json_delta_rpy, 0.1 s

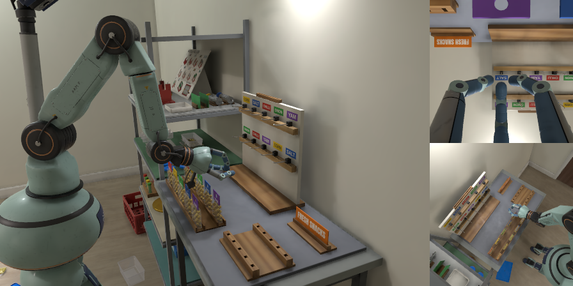R 523 -140 210, 92 -2 -39, 21 86 46, 21, tips 0 -24 146, 20 12 146, 8 -5 130. Base. Camera 102 -1073 636, 35 88 -31, 92 -38 -4

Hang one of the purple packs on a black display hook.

{"arm": {"position": {"x": -8.0, "y": 0.4, "z": -8.2}}}
